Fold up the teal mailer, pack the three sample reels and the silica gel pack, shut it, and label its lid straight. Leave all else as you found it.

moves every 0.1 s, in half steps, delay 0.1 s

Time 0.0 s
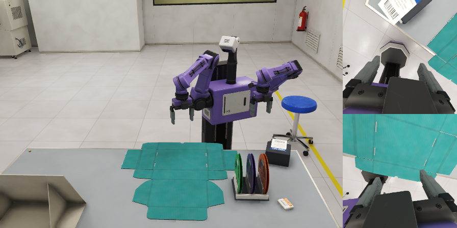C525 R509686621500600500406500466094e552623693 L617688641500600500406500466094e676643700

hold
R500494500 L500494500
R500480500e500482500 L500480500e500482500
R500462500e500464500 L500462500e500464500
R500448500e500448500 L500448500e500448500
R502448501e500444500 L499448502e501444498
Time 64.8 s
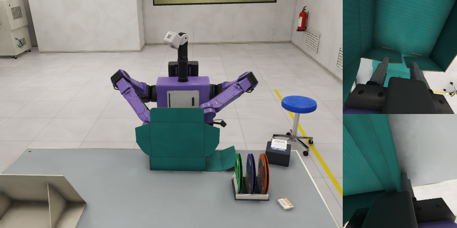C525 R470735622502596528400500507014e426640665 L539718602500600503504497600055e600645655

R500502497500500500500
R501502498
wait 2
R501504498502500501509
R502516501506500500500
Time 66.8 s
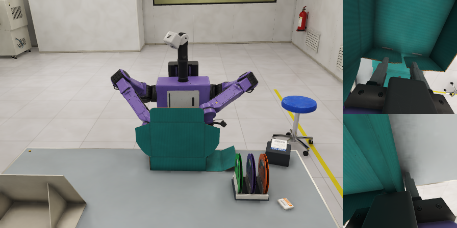C525 R470734622503596529400501507026e426640665 L539718602500600503504497600055e600645655

hold
hold
hold
R500502497502500501500
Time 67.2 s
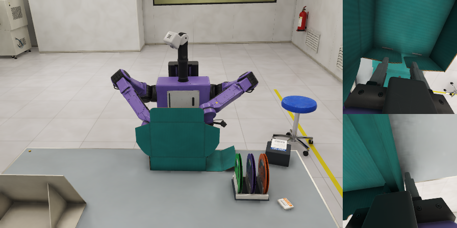C525 R470733623503595532400501507026e426640665 L539718602500600503504497600055e600645655

hold
hold
hold
hold
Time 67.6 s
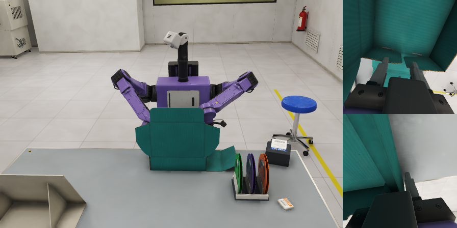C525 R470733623502595532400500507026e426640665 L539718602500600503504497600055e600645655

hold
R500504497
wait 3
R500514497500500500491e495510496 L498480499
R500524497 L498452499
R501524498 L498448499
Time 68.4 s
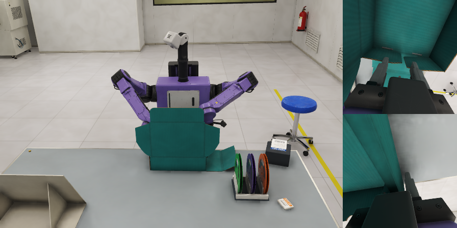C525 R470733623502595532400500507022e426640664 L539718602500600503504497600056e600645655

R499516502 L500462500
hold
hold
hold
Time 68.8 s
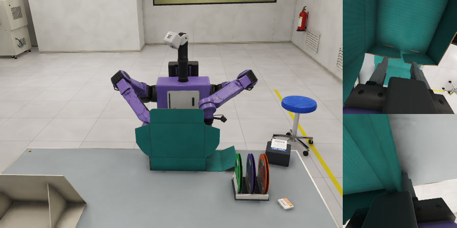C525 R470734622502595530400500507017e426641664 L539711602500600504504496600056e599642656

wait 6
L500502497
hold
hold
L534492498503476503500
L568484496508450507460
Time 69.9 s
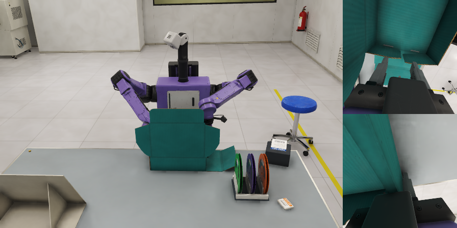C525 R470735622503595530400500507017e426641664 L539711602500600504504496600056e599642656

L599486496512422511460e565496538
L609496497515404513460e572502542
L612506497518394513480e574506546
L613510495518388513500e571508549
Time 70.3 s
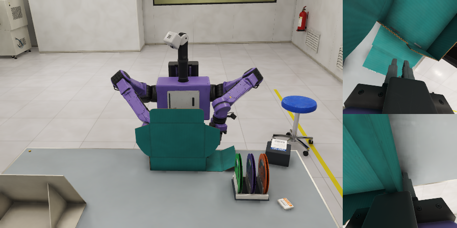C525 R470735622502595530400500507017e426641664 L554709601491599508463489592016e608642662

L613510495518388513500
L612512494517388515500
L606516495517388515500
L597528492517392515500e554516548
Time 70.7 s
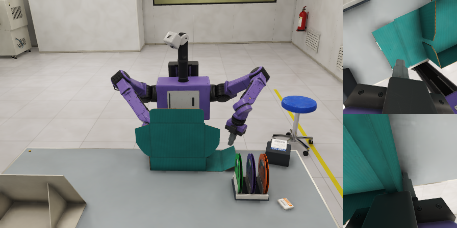C525 R470735622503595530400500507017e426641664 L572711601477597508418477552000e619643670

L579554492513416509500e545526531
L559582493509446505500
L535600496
L514600499502490501500
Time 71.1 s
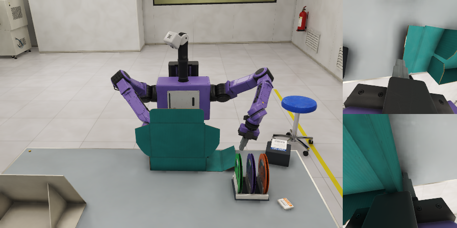C525 R470735622503595530400500507017e426641664 L585720600470595502405470509000e627646675

L489578501500496506500
L469554502501498508500
L460530503499500510500
L459512501501500511500
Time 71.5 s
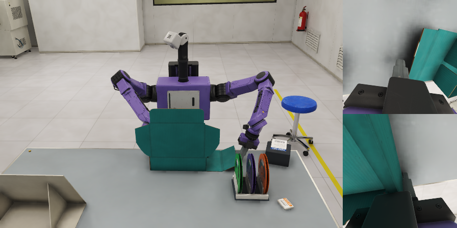C525 R470735622502595530400500507017e426641664 L583732600467594502406467506000e628651673

L453484502500500518500
L445464502502500525500
L435456504503500527500
L425462503502500525500
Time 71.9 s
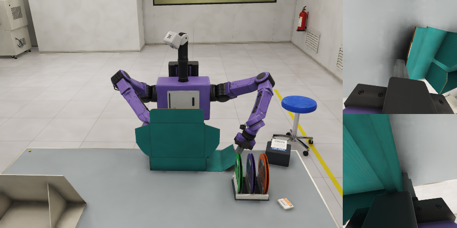C525 R470735622502595530400500507017e426641664 L576729601457590503410457506000e628652672

L418476505503500524500e498510490
L417490504502500525518e499518486
L424490505502500531500
L435486504503500540532
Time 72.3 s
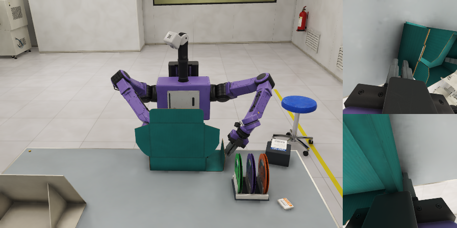C525 R470735622502595530400500507018e426641664 L564725601446584504416446506018e628653671

L448480502504500544500
L455478503503500545514
L448474502503500542500
L439468503503500540504
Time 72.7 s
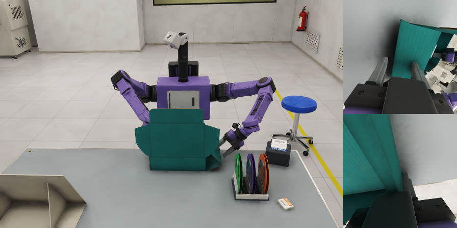C525 R470735622502595530400500507018e426641664 L555722602428569505431428505058e630659671

L428462503502500528500
L425460503
L419462504500500500500
L421470505499500492500
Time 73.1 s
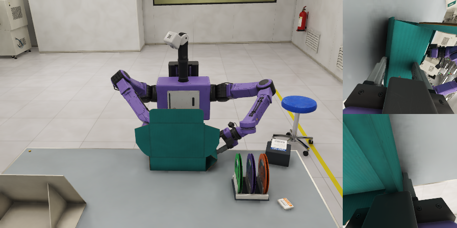C525 R470735622502595530400500507018e426641664 L545716603419558506442418504062e630661669

L441482504501500490500
L466492502500500494503
hold
hold
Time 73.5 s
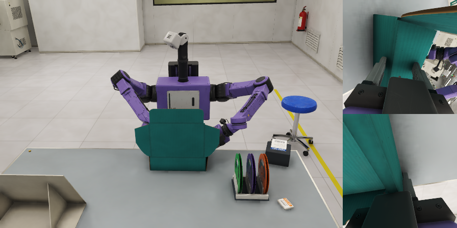C525 R470735622503595530400500507018e426641664 L536713604421562506438421504065e625656666

L497500497500500500500
hold
hold
hold
L494508498499500483497
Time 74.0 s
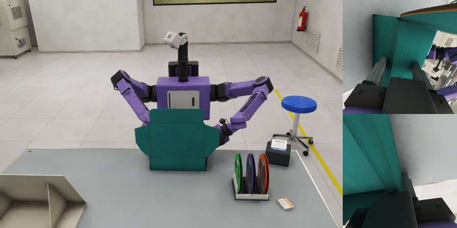C525 R470735622502595530400500507018e426641664 L536713604422562505438421505065e625656666

L490516499498500463500e460454488
L487526499498500448500
L490532499496500441500
L496536505499502438500
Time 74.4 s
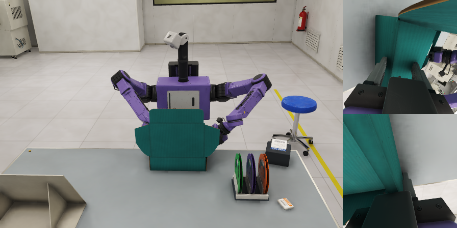C525 R470735622502595530400500507018e426641664 L534715604431573505428431505062e620650665

L501536508503504436495
L504538520510506437500
L505542528517508438493
L508544536523510443500
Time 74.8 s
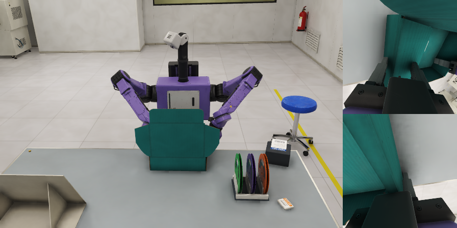C525 R470735622502595530400500507018e426641664 L534720605460591507409459506058e605639662

L513548543528510447490
L516550546531508453500
L516552546533504460490
L520540538525502471485
